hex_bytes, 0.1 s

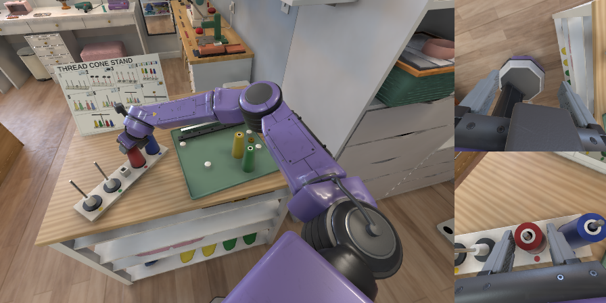R -350 522 506, -53 79 31, 50 0 87, 50. L -459 413 14, 0 100 0, 23 0 97, 94. Base. Camera 641, 0 74 67, 100 0 0

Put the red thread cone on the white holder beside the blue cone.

80080080080080080075D800800800800800800000800800800
